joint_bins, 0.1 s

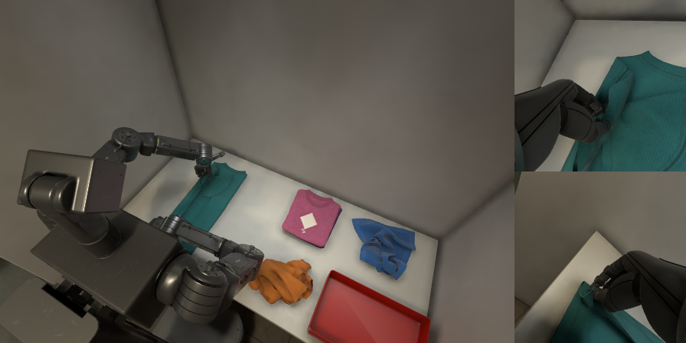R joints 36 6 -92 101 29 -48 9, 239 202 36, 1 15 -99, 4 99 15, 0, tips 13 42 101, 19 48 106, 2 47 105, -10 41 103, -23 43 92. L joints 82 24 -117 71 74 -68 120, 576 172 53, -15 -28 -95, -43 -85 31, 0, tips 14 -35 103, 18 -49 105, 4 -47 105, -11 -43 103, -24 -45 91. Torso joints 795. Base. Camera -13 -396 1069, 55 29 -78, 46 -89 -1

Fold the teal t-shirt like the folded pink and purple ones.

127 130 128 128 127 132 127 0 128 128 128 128 128 128 128 128 128 128 128 128 128 128 128 126 127 129 125 128 130 127 0 128 128 128 128 128 128 128 128 128 128 128 128 128 128 128 128 128 128 128
